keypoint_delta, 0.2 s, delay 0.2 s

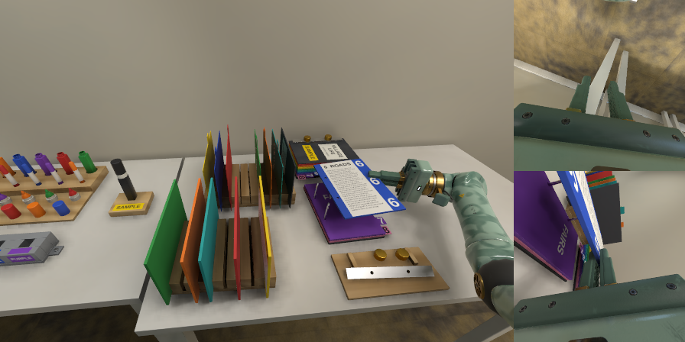R 318 386 482, -95 6 29, -6 -100 0, 5. L -190 675 84, 18 96 24, -97 21 -13, 28. Base. Head -12 37. Camera 1337, 0 61 80, 100 0 0

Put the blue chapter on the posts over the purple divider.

R490501499499496500500505500 L500500500 B500500500
